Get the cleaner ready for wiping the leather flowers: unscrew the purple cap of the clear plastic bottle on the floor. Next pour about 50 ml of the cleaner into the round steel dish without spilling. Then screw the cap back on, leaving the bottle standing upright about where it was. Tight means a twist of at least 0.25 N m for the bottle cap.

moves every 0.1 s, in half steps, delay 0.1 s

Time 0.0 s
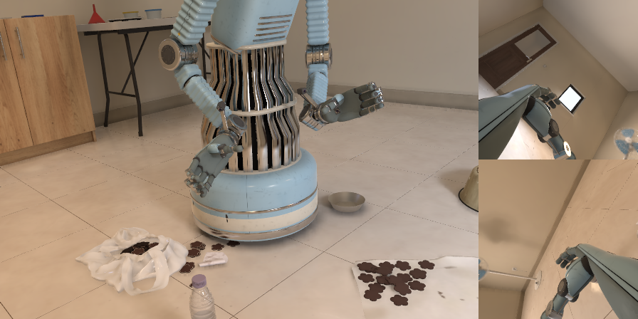C519 R483584489552485416425539447108t516523626i525655627m507655627r489656622l472656603e454525580 L569557521460493409415540534108t516477626i525345627m507345627r489344622l472344603e570541634

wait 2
Rr500488503l500497502
Rr499453501l502470515
Ri501500500r500421477l507429508
Rr501426450l509414472
Rr501458453l504442448
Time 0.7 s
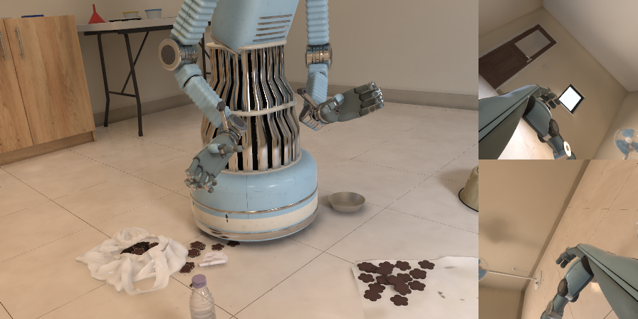C519 R483584489552485416425539447108t516523626i525655627m507655627r488588612l477601617e454525580 L569557521460493409415540534108t516477626i525345627m507345627r489344622l472344603e570541634

Rr501488477l502478458
Rr501499496l500498480
Rr501499497l501499493
Rr501499497l501500495
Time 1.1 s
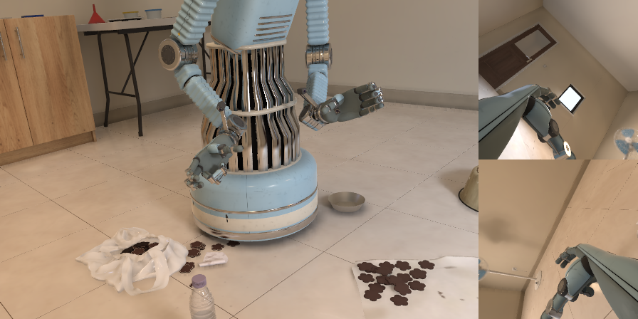C519 R483584489552485416425539447108t516523627i526655627m507655627r490564576l479561568e454525580 L569557521460493409415540534108t516477626i525345627m507345627r489344622l472344603e570541634

Rt500501500i500499500m500499500r500499496 Lt500499500i500501500m500501500r500501500l500501501
R499502492501496508500t500508502i500488500m500488500l501500499 L502504494504504498500t500492502i500512500m500512500r500512500l500508503
R499504480505490521500t500510502 L505510482511512495500t500490502i500512500l500509503
R497508466512484535500t500510500i500488500m500488500r500500499 L508520471516522494500t500490500i500512500m500512500r500512500l500511501
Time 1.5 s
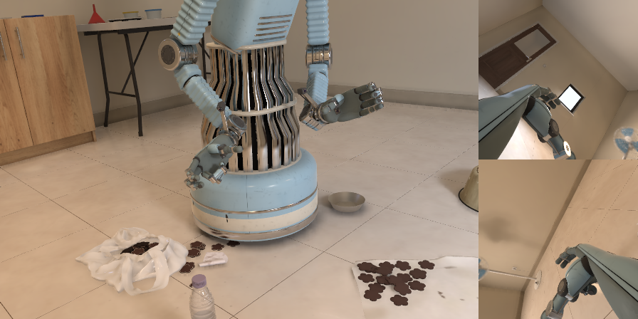C519 R483584488554489417424536446104t516527627i526648628m507648627r490563572l479561563e454525579 L569558520458496409416540537104t516473627i525352628m506352627r489352623l472350607e573540634

R495510455517478546500t500510499i500488500m500488500 L509528462523530492500t500493499i500505500m500505500r500505500l500504499
R493512451518474551500t500510499i500488500m500488500 L510534461525532488500i500504500m500505500r500504500l500503499
R493514451518474554500t500507500i500488500m500488500 L510534465525534488500
R493518451517474556500i500489500m500489500 L510538472527534490500t500496499i500502500m500502500
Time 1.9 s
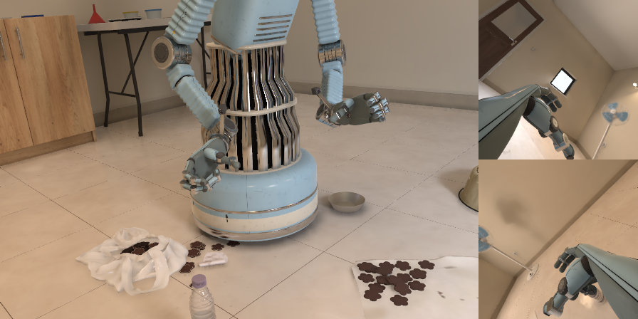C519 R483588480565515426425518437080t516538629i526634627m506634627r490563572l479561563e449523574 L570564513441511420428538558090t516466628i525360627m506360627r489359622l472357606e584539632

R493518451517474556500t500505499i500495500m500495500e477490457 L512540479528532488500r500501500
R492518453518476554500t500509500i500496500m500496500e478488455 L513540485528532488500t500499500
R491518454518476554500t500512500 L512540489528534488500t500498500i500503500m500501500
R489520453518474554500t500501500i500497500m500498500l501500500 L515540493528534488500t500501500i500501500m501500500
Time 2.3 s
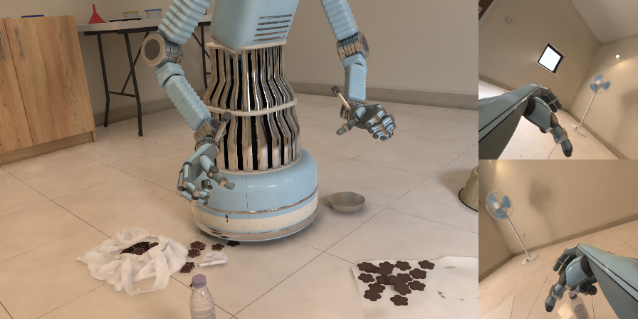C519 R481594469563556446437496423061t516547628i526624627m506625627r490563572l479561563e444520563 L572575509423533445451527583084t516463627i525362627m506362627r489361622l472358606e605531624

R488520455518474554500t500505501i499494500m500494500r500500497l501500497 L518542498527534490500t500497500i500502500m500501500
R487520456517474556500t500503500i500499500m500499500r500500499l501500500 L521542505525534488500t500498500i500498500m500499500
R487520456517474556500t500510500i500497500m500496500r500500497l501500498 L522540510525534488500
R485520455517474556500t500503499i500503500m500503500r500500501l501500502 L522534513524530490500
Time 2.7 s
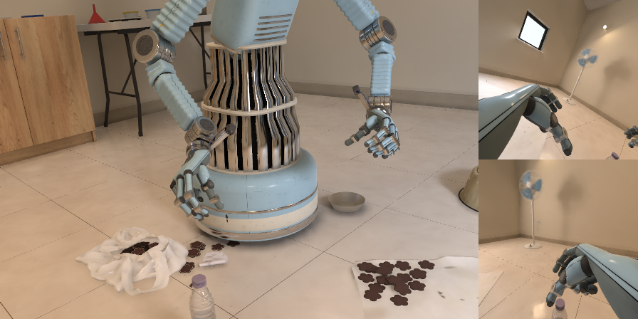C519 R478600461545582464455486412052t516552628i525620627m506620627r491563571l479561561e441518554 L575584510417547470474514595081t516460627i525363627m507362627r489361622l472358606e618523613

R481522457518474554500i500503500 L522526513521524491500
R482518463516476548500t500498500 L515518510515518493500
R486514468513480541500t500499500 L510512507509512494500
R489510478510486531500 L507508505505508496500
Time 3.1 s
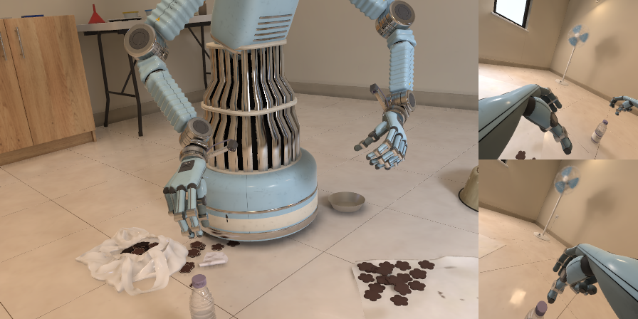C519 R472606451511598483482485403051t516555628i525623627m506623627r491563572l480561563e440513535 L580592514417555495493499600082t516460627i525362627m507361627r489361622l472358606e626512600

R491504484505492521500
R496502492503496510500
R498500499502498504500
hold
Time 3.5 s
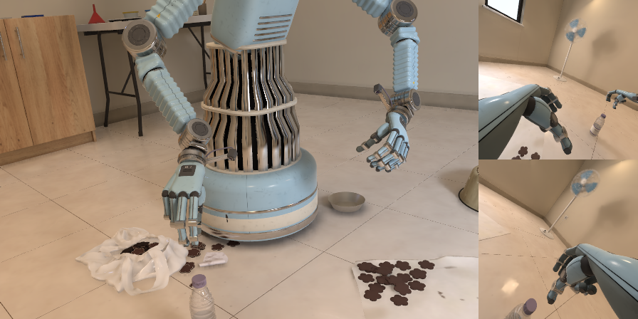C519 R470607449499599487490487401052t516555628i525623627m506623627r491563572l480561563e441512531 L580592515417556498496497600082t516460627i525362627m507361627r489361622l472358606e626511599

hold
R500500500
R499506502e499502494 L499506502e503508502
R498522503e500514493 L498522503502500501500e506528509
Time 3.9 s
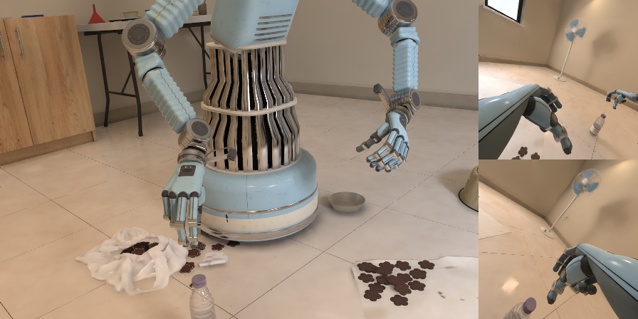C519 R470608449498599487490487401052t516555628i525623627m506623627r491563572l480561563e441512531 L580593515417556498496498600082t516460627i525362627m507361627r489361622l472358606e626512599

R498538503502500501500e503530495 L498542503e506550512
R499548502e508540496 L499552502e506558509
R500550500e511544495 L500550500e505558506
R501544498e508540496 L500542500e510550507
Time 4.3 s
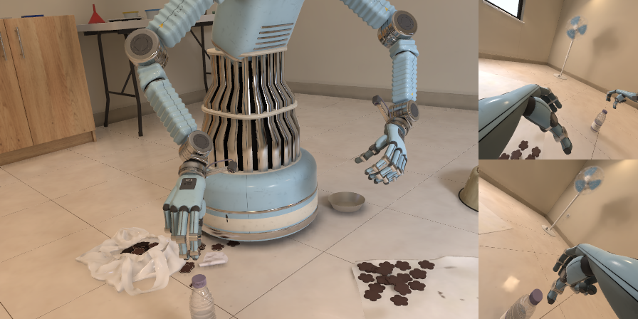C519 R469618449498599488490488401052t516555628i525623627m506623627r491563572l480561563e442520530 L580604515417556499496497600082t516460627i525362627m507361627r489361622l472358606e627524601

R503534500e503534495 L501532498e516544509
R504522498498500499500e496526495 L502520497e522538513
R502506497 L502504497498500499500e516520509
R502498497498500499500 L504496498
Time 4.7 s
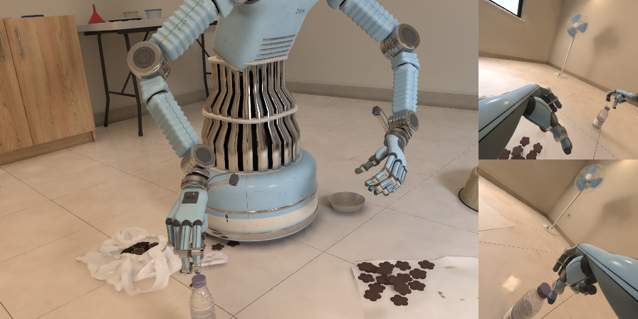C519 R470623449498599488490487401052t516555628i525623627m506623627r491563572l480561563e442526529 L580609515417556498496497600082t516460627i525362627m507361627r489361622l472358606e631532603

hold
hold
hold
R500522500t500505500i500495500m500495500
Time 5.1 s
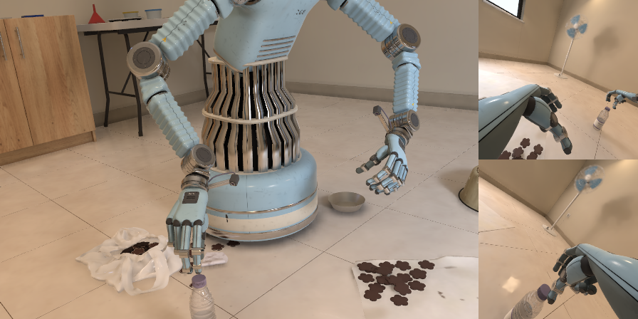C519 R470623449499599487490487401052t516555628i525623627m506623627r491563572l480561563e442526529 L580608515417556498496497600082t516460627i525362627m507361627r489361622l472358606e631531603

R500546500
R502548501t500501500i501500500m501500500
R500538503t500504500i500498500m500498500r500500498l500500499
R499526502t500502500r500501500l501500500
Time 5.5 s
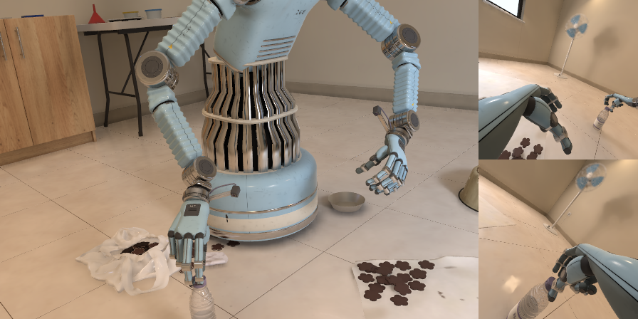C519 R471633449499599487490487401045t516559628i526620627m507620627r491563572l480561562e448533529 L580608515417556498496497600082t516460627i525362627m507361627r489361622l472358606e631531603

R499514502t500504500i499496500m500496500r500500498l500500499
R500506500t500508499i499494499m500494499r500500496l501500497
R500502500t500501500i500499500m500499500r499500500l501500500
Rt500497500i501502500m500502500l501500502
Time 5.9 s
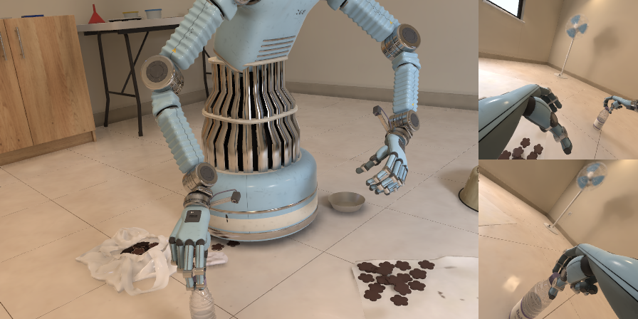C519 R470635449499599487490487401033t516565627i525614627m507615627r491563569l480561560e450535529 L580608515417556498496497600082t516460627i525362627m507361627r489361622l472358606e631531603

Rl500500502
Rl500500501
Rt500503499i500495500m500495500
Rm500495500
Rt500504499i500495500m500495500
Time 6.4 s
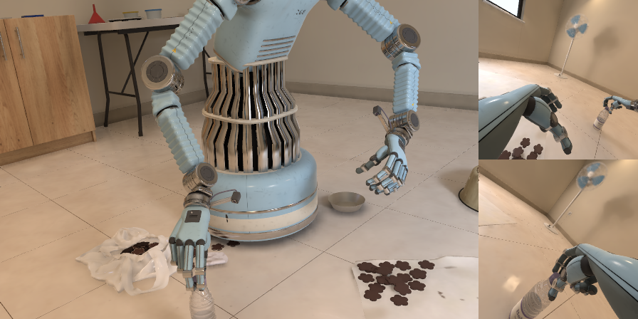C519 R470635449499599487490487401037t516562627i526615627m507615627r490563572l479561562e450534529 L580608515417556498496497600082t516460627i525362627m507361627r489361622l472358606e631531603

Rt500505499i500495500m500495500
Rt500505501i500495500m500495500
Ri500495500m500499500
Rt500504500i499498500m500499500r500500499l501500500
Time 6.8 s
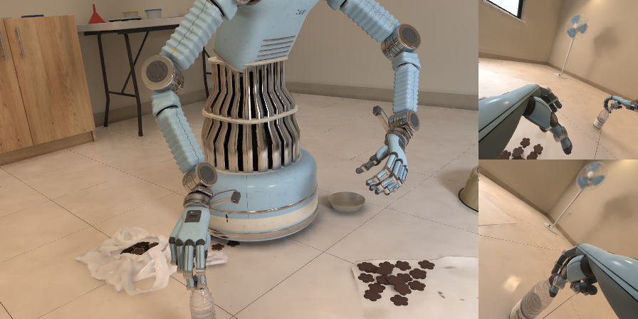C519 R470635449499599487490487401026t516567627i526610627m507610627r490563572l479561562e450534529 L580608515417556498496497600082t516460627i525362627m507361627r489361622l472358606e631531603

Rt500509497i499495499m500495498r500500497l501500497
Rt501515496i498492498m500491497r500500496
Rt501511497i499493498m500493498r500500496l502500496
R500498500t501512498i499492498m500491498r500500496l501500497
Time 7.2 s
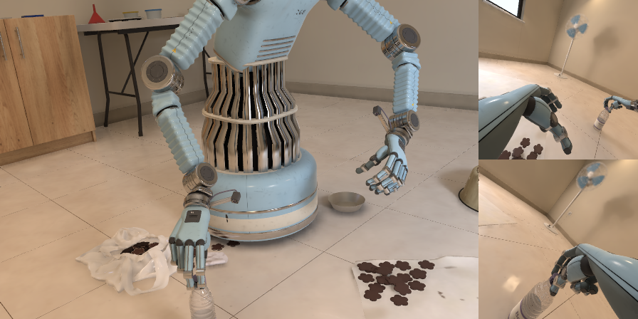C519 R470635449499599487490487401024t516570626i526609627m507610627r490563569l479561560e450535529 L580608515417556498496497600082t516460627i525362627m507361627r489361622l472358606e631531603

R500490500t501511498r500500496l501500497
R502478501r500500496l500500497
R510462507501496496500r500500496l500500497
R518450513500490490500t501512498i499491499m499490498r500500496l500500497
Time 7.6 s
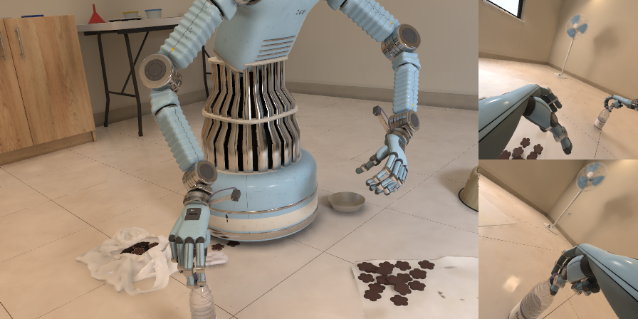C519 R471631449499599487490487401023t516570626i526609627m507611627r491562564l479561556e446531530 L580608515417556498496497600082t516460627i525362627m507361627r489361622l472358606e631531603

R528446522501484484500t501514497i498490498m499489497r500500496l501501497
R541446531501480478500t501515496i498489498m499488497r499501497l501501497
R556448542498476474500t501516496m500487497l500501497
R569454548497474473500r499502498
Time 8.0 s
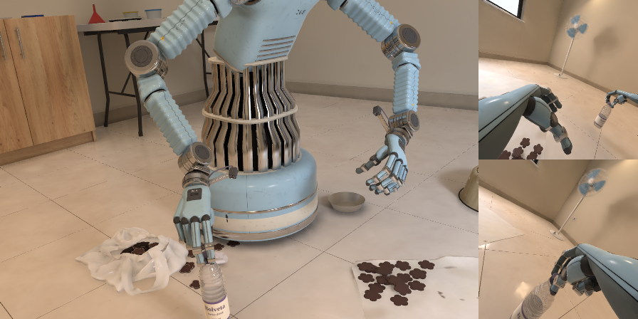C519 R479620455514598488501488401023t516570626i526609627m506610627r491562560l479562552e438522534 L580608515417556498496497600082t516460627i525362627m507361627r489361622l472358606e631531603

R575460553497476473500l500500499
R579466555497478473500
R582470557497480476500
R584474559495482479500
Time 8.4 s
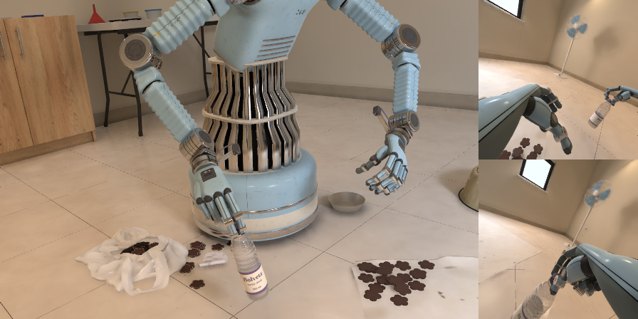C519 R497611467534594490516484403022t516571627i526609628m507610627r490564558l478563551e436521542 L580608515417556498496497600082t516460627i525362627m507361627r489361622l472358606e631531603

R585478560494484481500
R585480557495486482500
R586482558497488483500
R586482558498488486500e518524513
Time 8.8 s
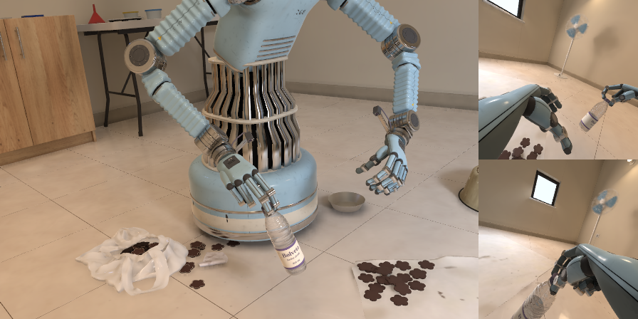C519 R516606479547588491524477406022t516571627i526609628m507610627r490564558l478563551e438526548 L580608515417556498496497600082t516460627i525362627m507361627r489361622l472358606e631531603

R586484558496490488500e521528515
R585486557497492490500e527534521
R580488553497494493500
R572488548499496494500
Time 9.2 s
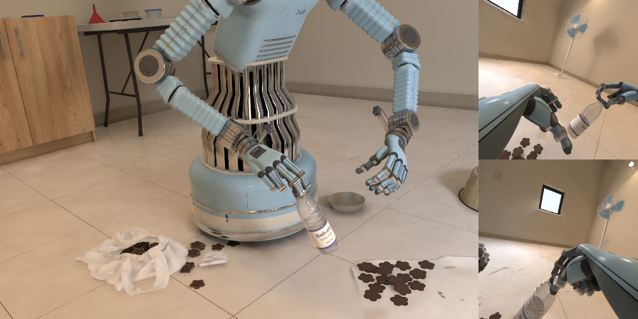C519 R536603492554584492529473408022t516571627i526609628m507610627r490564558l478563551e444533553 L580608515417556498496497600082t516460627i525362627m507361627r489361622l472358606e631531603

R558490539
R546494532
R533494523
R520496514
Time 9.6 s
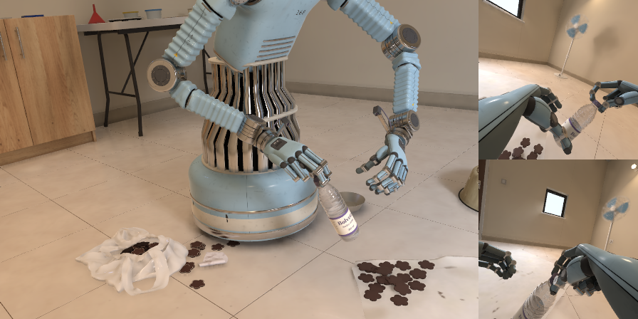C519 R548601501555583492529472408022t516571627i526609628m507610627r490564558l478563551e450538558 L580608515417556498496497600082t516460627i525362627m507361627r489361622l472358606e631531603

R510498507
hold
hold
hold
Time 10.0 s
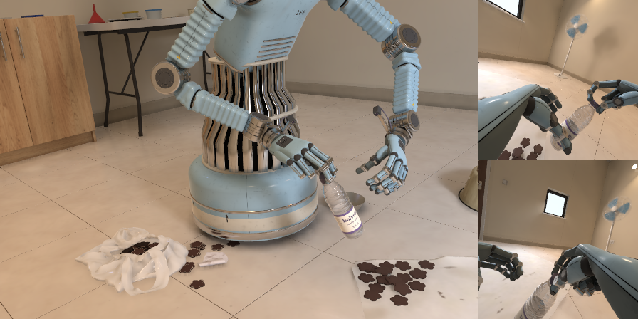C519 R550601502555583492529472408022t516571627i526609628m507610627r490564558l478563551e450539559 L580608515417556498496497600082t516460627i525362627m507361627r489361622l472358606e631531603

hold
hold
L479516485499500502500
L455532471
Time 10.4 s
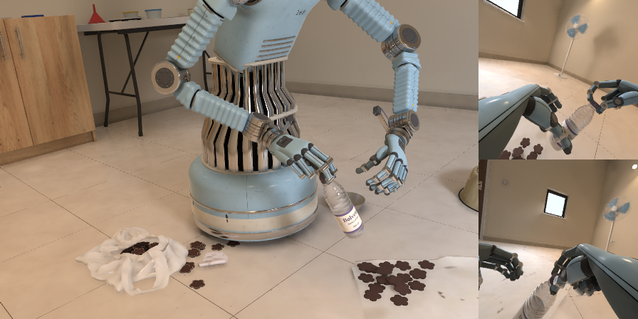C519 R550601502555583493529472408022t516571627i526609628m507611627r490564558l478563551e450539559 L580609514417556498496497600082t516460627i525362627m507361627r489361622l472358606e629533602

L437546458499500504500
L430552453
L429550462500498503500
L434544478
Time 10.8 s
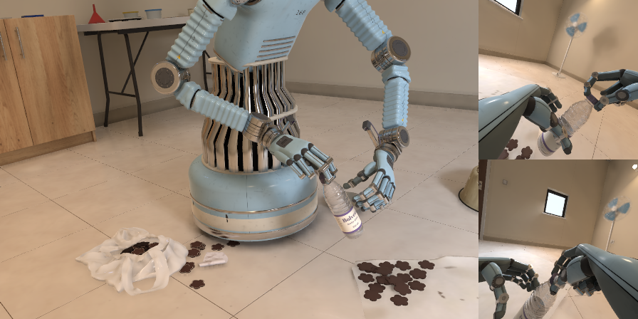C519 R550601502555583493529472408022t516571627i526609628m507611627r490564558l478563551e450539559 L568618506415553498496498600082t516460627i525362627m507361627r489361622l472358606e618540593

L449534493
L463522504
L479512505
L489506505500500500500
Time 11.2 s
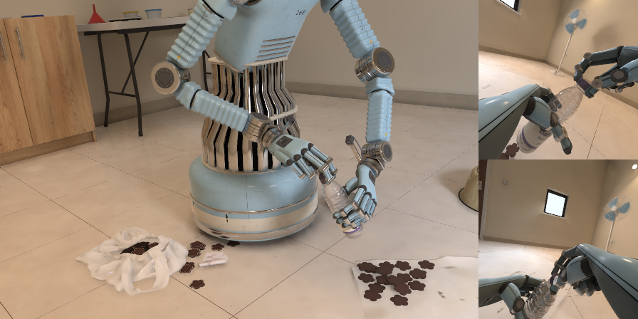C519 R550601502555583493529472408022t516571627i526609628m507611627r490564558l478563551e450539559 L555625504415553497496498600082t516460627i525362627m507361627r489361622l472358606e605547589

L496502502
hold
hold
Lt500495500i500505500m500505500r500505500l500505500
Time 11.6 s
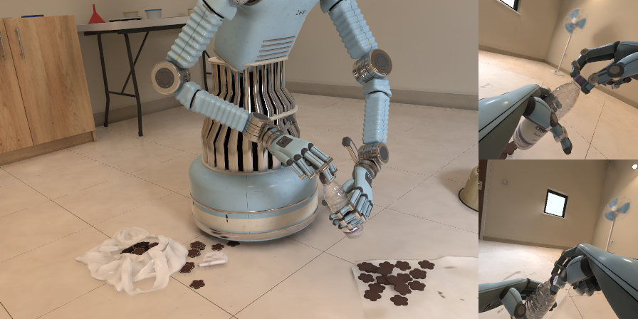C519 R550601502555583493529472408022t516571627i526609628m507611627r490564558l478563551e450539559 L555626505415552497496498600082t516460627i525362627m507361627r489361622l472358606e604547589

hold
Lt500495500i500505500m500505500r500505500l500505500
Lt500495500i500505500m500505500r500505500l500505500
Lt500495500i500505500m500505500r500505500l500505500
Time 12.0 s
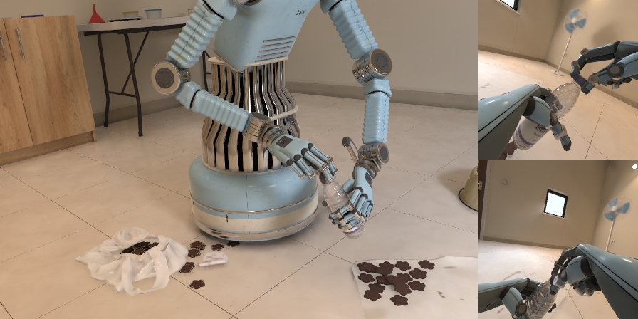C519 R550601502555583493529472408022t516571627i526609628m507611627r490564558l478563551e450539559 L555626504415552497496498600070t517453628i525367627m507367627r489366622l472364606e604547589

Lt500495500i500505500m500505500r500505500l500505500
Lt500495500i500505500m500505500r500505500l500505500
Lt500495500i500505500m500505500r500505500l500505500
Lt500495500i500505500m500505500r500505500l500505500
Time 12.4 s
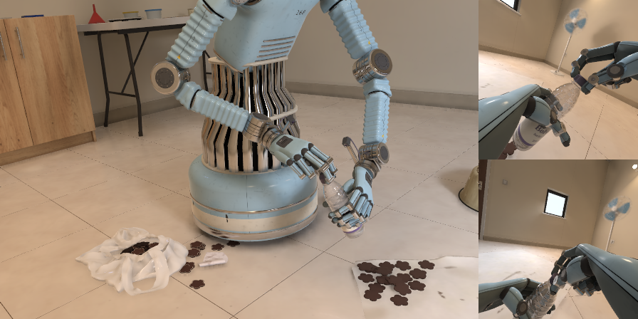C519 R550601502555583493529472408022t516571627i526609628m507610627r490564558l478563551e450539559 L555626504415552497496498600057t517447628i525374627m507373627r489373622l472371606e604547589

Lt499500500i500505500m500505500r500505500l500499500
Li500505500m500505500r500505500l500499500
Li500505500m500505500r500505500
Lt500501500i500505500m500505500r500505500
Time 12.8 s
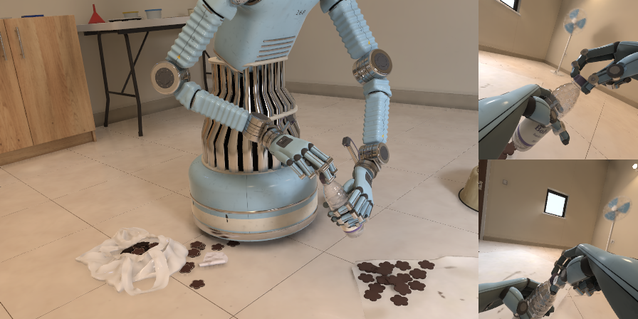C519 R550601502555583493529472408022t516571627i526609628m507611627r490564558l478563551e450539559 L555626504415553497496498600050t516446628i525379627m507379627r489379622l472371606e604547589

Li500505500m500505500r500505500
Li500505500m500505500r500505500
Li500505500m500505500r500499500
Li500505500m500505500
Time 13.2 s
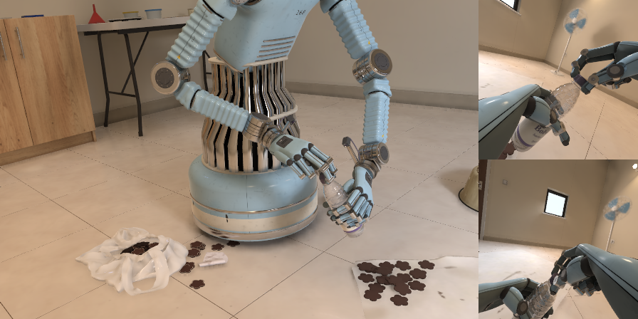C519 R550601502555583493529472408022t516571627i526609628m507611627r490564558l478563551e450539559 L555626504415552497496498600044t516447628i525386627m506386627r489384622l472371606e604547589

Li500505500m500505500
Li500499500m500505500
Lm500505500
Li500498500m500505500
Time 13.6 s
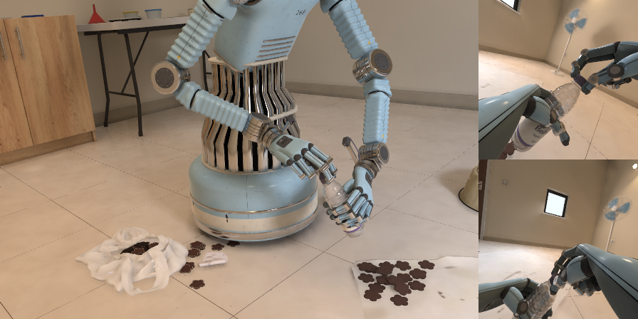C519 R550601502555583493529472408022t516571627i526609628m507611627r490564558l478563551e450539559 L555626504415552498496498600040t516447628i525389627m506392627r489382622l472371606e604547589

Lm500505500
Lm500505500
Lm500505500
Lm500505500
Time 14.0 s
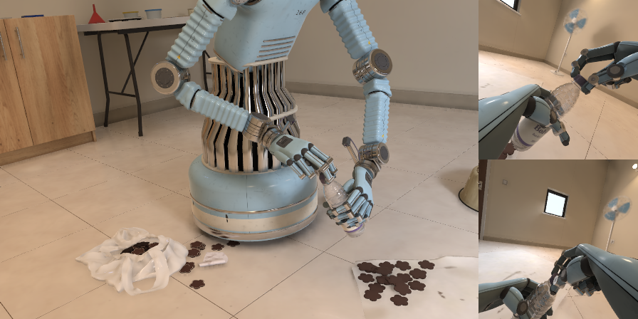C519 R550601502555583493529472408022t516571627i526609628m507611627r490564558l478563551e450539559 L555626504415552497496498600038t516447628i525388627m506397628r489382622l472371606e604547589

Lm500505500
Lm500506500
Lt500497500i500502500m500501499l500501500
Lt500490500i500506499m500502498r500502500
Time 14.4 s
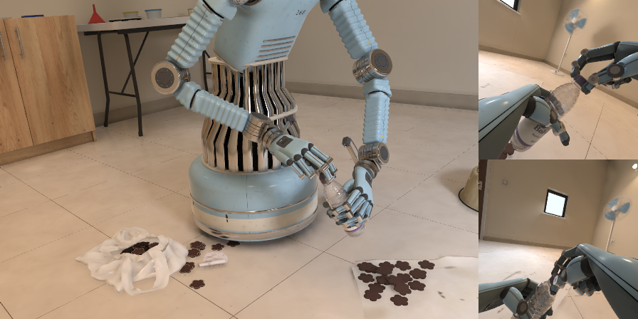C519 R550601502555583493529472408022t516571627i526609628m507611628r490564558l478563551e450539559 L555626504415552497496498600036t516447628i525388627m507402628r489382622l472371606e604547589

Lt501484499i499510498m500504497r500503500l500502501
Lt501484499i499510498m499506498l500502501
Lt501485498i499511499m499509498r500503500
Lt501486498m499509498r500503500
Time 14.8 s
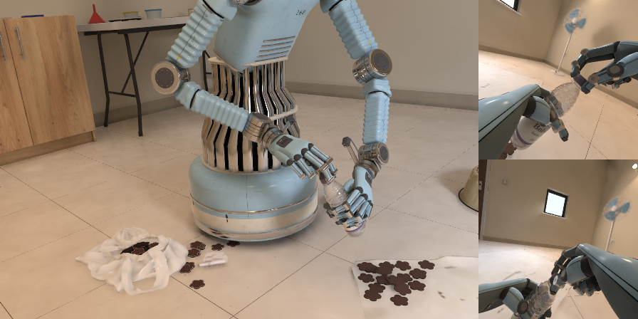C519 R550601502555583493529472408022t516571627i526609628m507611627r490564558l478563551e450539559 L555626505415552497496498600023t516437628i524393626m506403626r489385622l472373606e604547589

Lt501483497i499514499m500513498r500503500
Lr500503500
R498498499494490498500
R497500498487474498500 Lt501484496r500503500
